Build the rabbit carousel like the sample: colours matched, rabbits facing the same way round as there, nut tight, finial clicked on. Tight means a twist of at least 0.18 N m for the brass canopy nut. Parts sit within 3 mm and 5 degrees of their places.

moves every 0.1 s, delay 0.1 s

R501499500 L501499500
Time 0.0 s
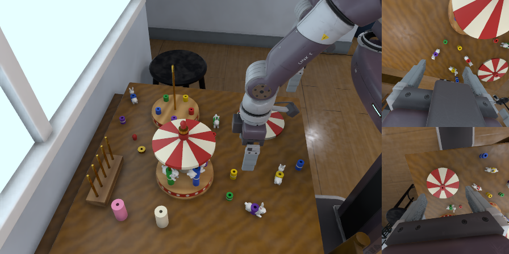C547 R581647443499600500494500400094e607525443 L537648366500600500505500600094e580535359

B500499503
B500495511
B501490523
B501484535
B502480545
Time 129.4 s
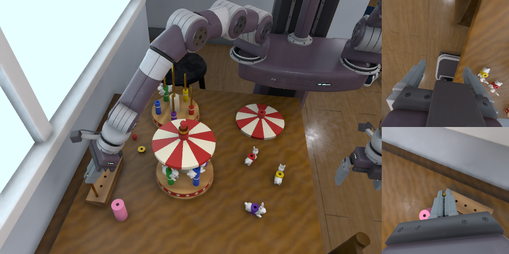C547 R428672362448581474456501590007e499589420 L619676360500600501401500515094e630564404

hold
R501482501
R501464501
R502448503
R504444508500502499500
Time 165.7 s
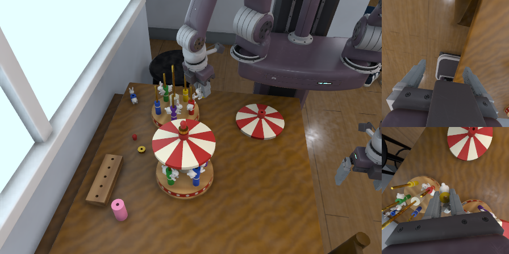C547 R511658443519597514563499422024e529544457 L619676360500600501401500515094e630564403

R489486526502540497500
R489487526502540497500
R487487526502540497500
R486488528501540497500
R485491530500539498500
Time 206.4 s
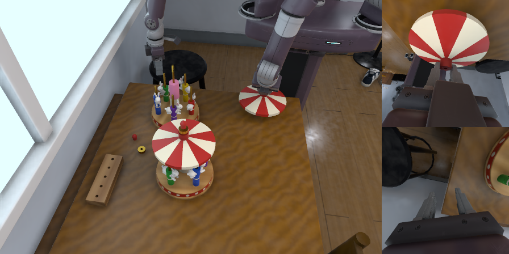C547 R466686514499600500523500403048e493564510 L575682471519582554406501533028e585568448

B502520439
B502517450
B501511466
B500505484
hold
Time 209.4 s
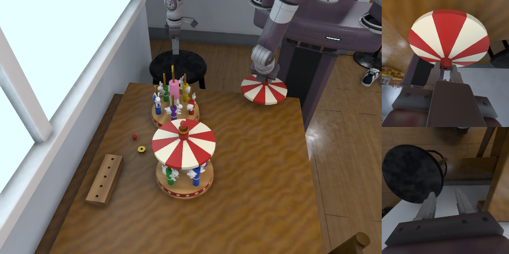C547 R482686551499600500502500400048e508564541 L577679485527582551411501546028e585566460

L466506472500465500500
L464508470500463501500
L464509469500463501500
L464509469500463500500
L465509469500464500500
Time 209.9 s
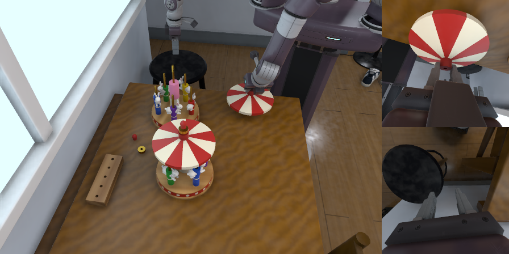C547 R482686551499600500502500400048e508564541 L559682471494582557401501488028e588570447

L467509470500466501500
L474512475499474501500
L483514483499485500500
L491510491499493500500
hold
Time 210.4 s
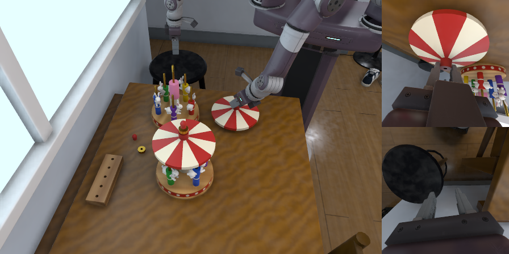C547 R482686551499600500502500400048e508564541 L544689457467582547419501441028e589577442

hold
hold
hold
L501503501501501501500
L501507503
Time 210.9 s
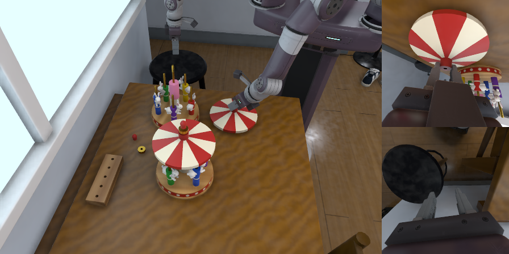C547 R482686551499600500502500400048e508564541 L543690456466582546420501440028e589578442

L501506502
hold
hold
L501499500500500500515
hold
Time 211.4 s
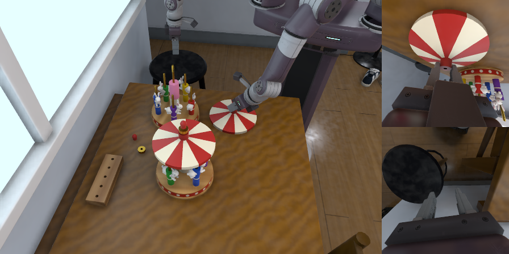C547 R482686551499600500502500400048e508564541 L543692457466581547420501440032e588581442

hold
hold
R502497499 L502498499
R507489491500497499500 L506490492500498500500
R513482481500492498503 L511482481500496500500
R523484466501480496500 L517480465500491500500
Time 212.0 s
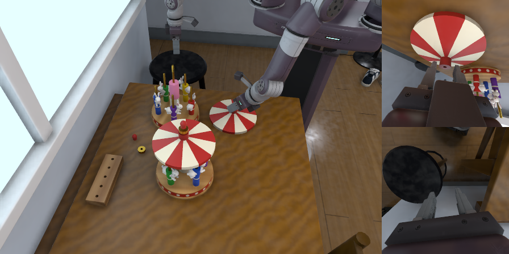C547 R483683549500600500505500400048e508562540 L544690455465582546421501439043e589579441

R531491454502470493500 L520483452500486500500
R534495450503464492500 L519489445500484500500
R534497450503462491500 L519494442500484500500
R533497451504462492500 L518497443500484500500
R533497452505462493500 L517499447500485500500
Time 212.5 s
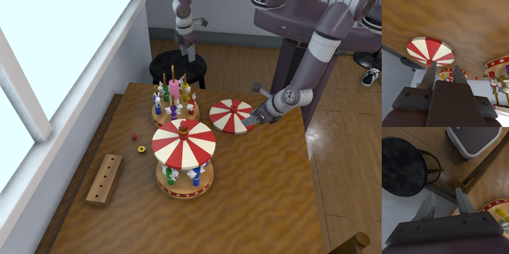C547 R499679525510599508559501419051e509555521 L554683428454581536439501421043e600572427

R533497452507462494500 L514504460500489500500
R533497452508462495500 L510509475
R532497452508462496500 L505507489499498499500
R531497451507465497500 L502502497
R532497448504476498500
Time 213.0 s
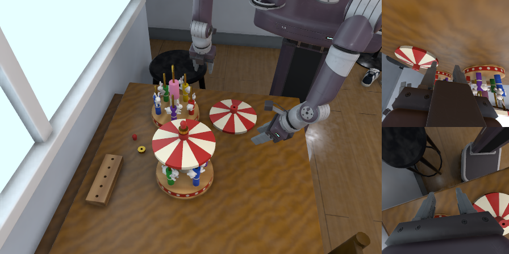C547 R515678498506595530597502476051e521555491 L558686413450581530450501414043e607575418

R535497444502487499500
R536497443501495499500
R536498442
R536498442499500499500
R534499444
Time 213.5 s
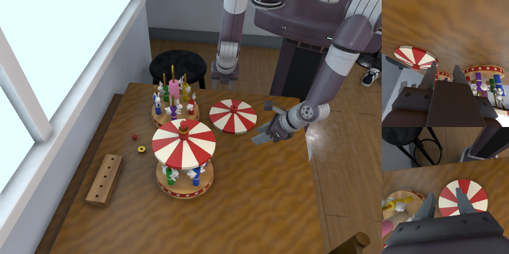C547 R533677469501594535600502494051e539555465 L558686413450582530450501413043e606575418

R527504457
R518509472
R509508486
hold
hold
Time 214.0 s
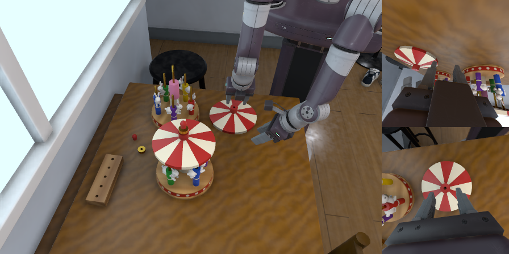C547 R543679452501594534600501494051e550560454 L559686413450582530450501413043e607575418

R501499500
hold
hold
R500499500
R499500500
hold
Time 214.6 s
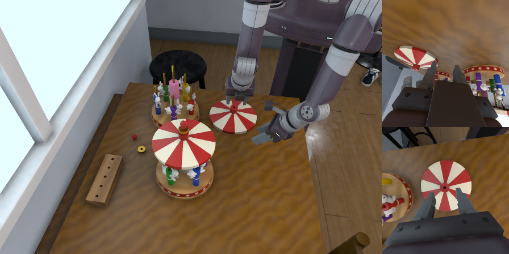C547 R543679452502594534600500493051e550560454 L559686413450582530450501413043e607575418

hold
hold
R501512507
R501525513
R501529515
R501525512
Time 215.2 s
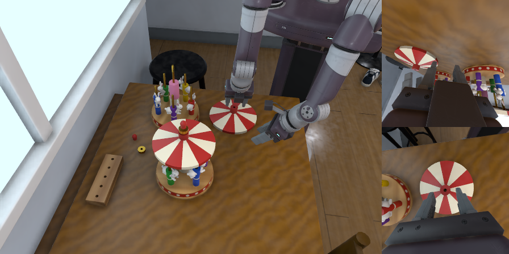C547 R543685454502594534600500493051e548564453 L559686413450582530450501413043e607575418

R501515507
hold
hold
hold
hold
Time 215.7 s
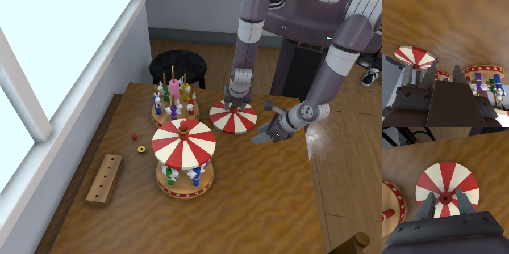C547 R543692457502594534600500493051e547570453 L559686413450582530450501413043e607575418

R500499501499500500460
R500499501499500500460
R501499501500500500460
R501499501500500500490
R501499500500500500490
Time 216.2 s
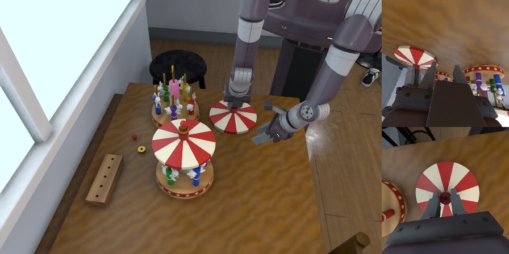C547 R543692458502594533600500493027e547570453 L558686413450582530450501413043e607575418

R500499500500500500490
hold
R501499501
R501499501
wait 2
R498485501499497500500
R495469500499494500500
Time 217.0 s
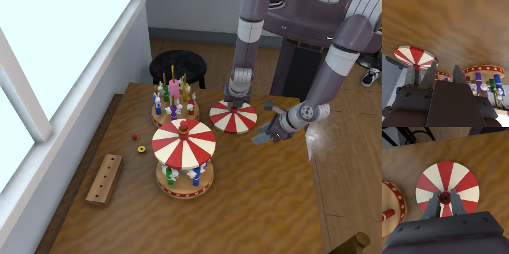C547 R543692457502594533600500493027e547570453 L558686413450582530450501413043e607575418

R491456501498486500500
R487450501499478500500
R485450502501475501500
R484452501503476501500
R482449501503474501500
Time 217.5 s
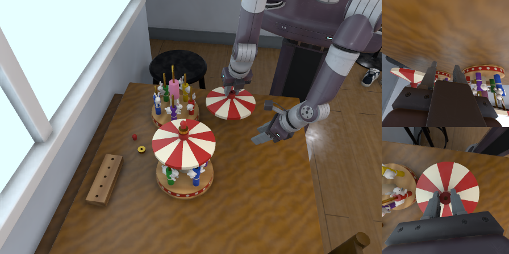C547 R537670458493595530598501522027e550550460 L559686413450582530450501413043e607575418

R481443500502471501500
R480440501501469501500
R481441501501469501500 L501499501
R482443501501472501500
R483449500501477500500
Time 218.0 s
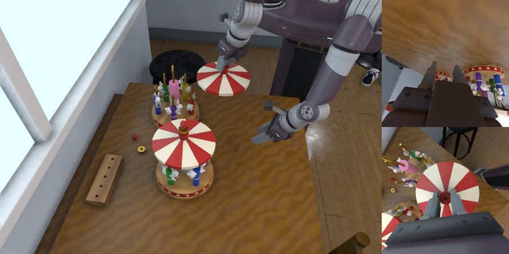C547 R527642458477594524574501568027e555528477 L558686413450582530450501413043e607575418

R487465500500485500500
R491482500500493501500
R496492500
hold
hold
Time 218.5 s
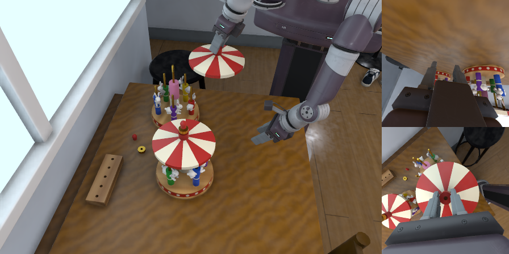C547 R521626458471594518555501583027e558519487 L558686413450582530450501413043e607575418

R501499501
hold
hold
R492492501
R481486501
R463493502
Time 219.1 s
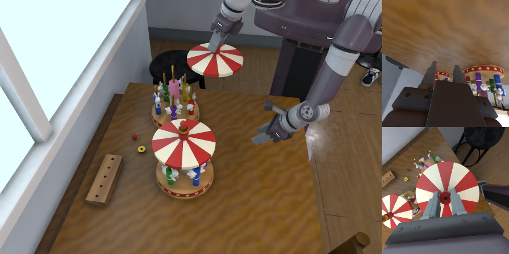C547 R519624458471594518555501583027e557518488 L558686413450582530450501413043e607575418

R446503503500500500500
R438510503
R438511503
R451510503
R466508503
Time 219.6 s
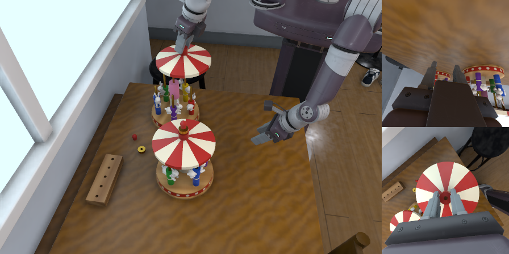C547 R490627460472594518556500583027e542523484 L558686413450582530450501413043e607575418

R484504502
hold
hold
hold
R501499500
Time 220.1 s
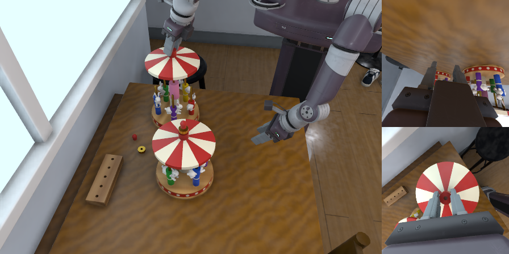C547 R484629460471594518555501583027e537527483 L558686413450582530450501413043e607575418

hold
R501499500501500500500
R502501501
R502503500
R502504500
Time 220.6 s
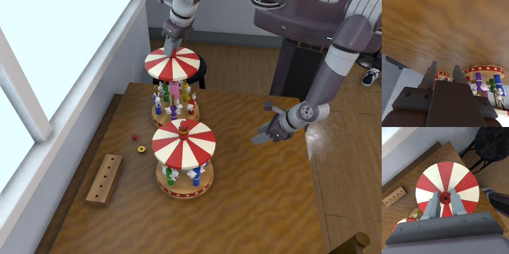C547 R483630460471594519556500583027e536527483 L558686413450582530450501413043e607575418

R501504501
R501504501
R502504501
R502504500
R502504500
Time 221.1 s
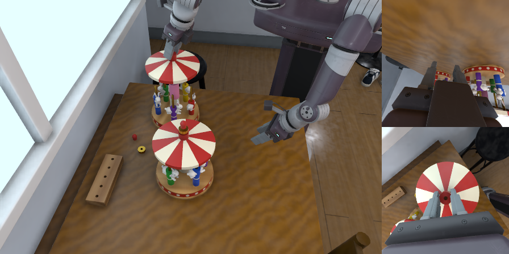C547 R483633460471594519555500583027e535529482 L558686413450582530450501413043e607575418

R501504500
R501505501
R502505501
R502504501
R502504500
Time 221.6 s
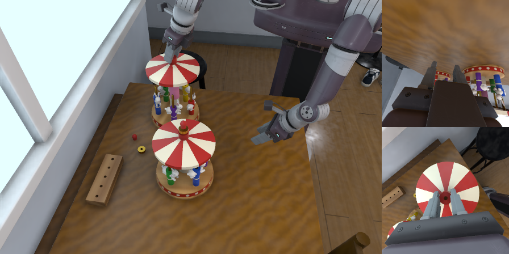C547 R483637460471594519555500583027e534531481 L558686413450582530450501413043e607575418

R501504500
R501504500
R501504501
R502504501
R502504501
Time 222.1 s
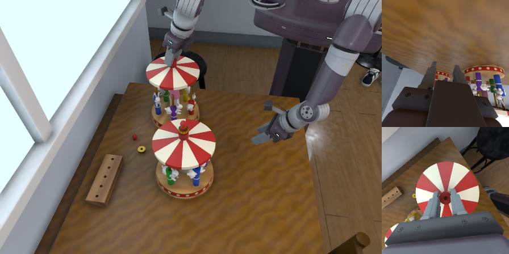C547 R483640460471594519555500583027e533532480 L558686413450582530450501413043e607575418

R501504500
R501503500
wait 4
R502498501
hold
R502498501
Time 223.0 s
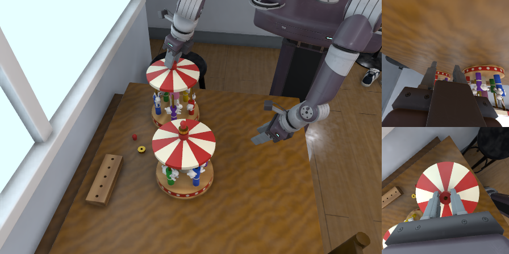C547 R483642460471594519555500583027e532534479 L558686413450582530450501413043e607575418

R502498501
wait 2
R502510501
R502521501
R501523500
R501519500
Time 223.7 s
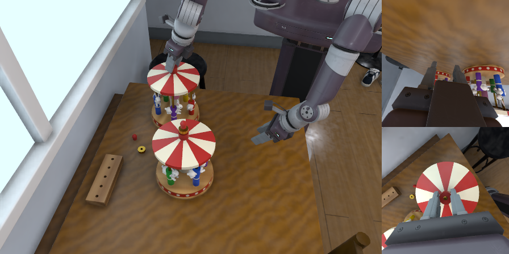C547 R484647460471594519556500583027e531536478 L558686413450582530450501413043e607575418

R502510501
R502503501
hold
hold
R501499500500500500515
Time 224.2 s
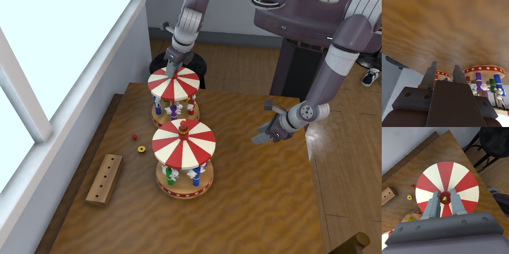C547 R484652460471594519555500583027e529540476 L558686413450582530450501413043e607575418

hold
hold
hold
R501497502
R498489504499499499500
R492482506498498497500
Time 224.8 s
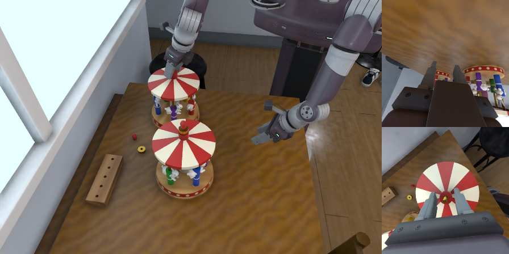C547 R484652460471594519555500583042e529540476 L558686413450582530450501413043e607575418

R481484514495494491500
R470491522492490485500
R463495527491488482500
R465497525491488483500
R475502518493492488500
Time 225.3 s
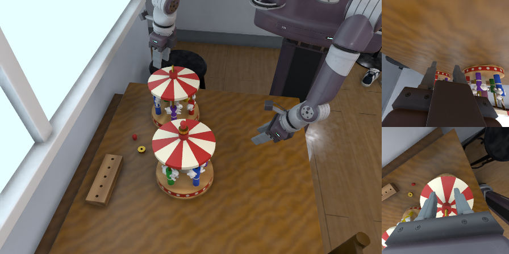C547 R472646469488599507545499589042e519537487 L558686413450582530450501413043e607575418

R487507511496496495500
R496506505499498499500
hold
hold
hold
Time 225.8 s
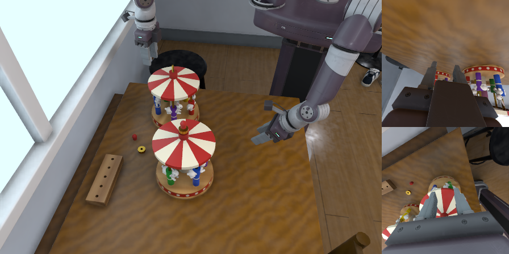C547 R464648474500600499537501593042e511542492 L558686413450582530450501413043e607575418

B500500501
B502497509
B506493525
B511488543
B514485556
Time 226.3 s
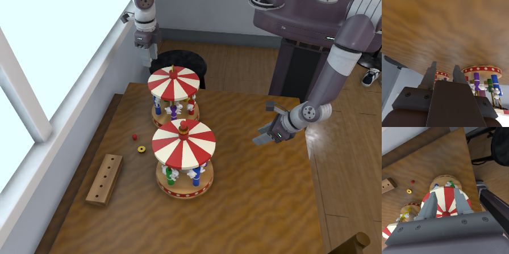C547 R464647469499600499534501594042e510542488 L560686412449582528453501412043e608575417

B517483564
B517483566
B516483563
B513486553
B510490538
